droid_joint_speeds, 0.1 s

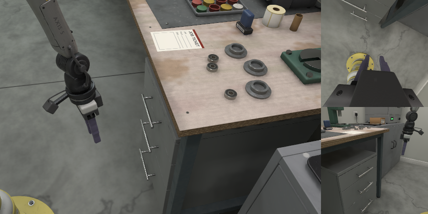R joints -2 32 51 84 -32 9 17, 402 -6 169, 10 -8 -99, 27 -96 10, 30. Camera 401 -541 829, 23 65 -72, 96 -26 7

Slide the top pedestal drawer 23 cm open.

[-0.34, 0.03, 0.41, -0.65, -0.56, 0.17, 0.21, 0.62]
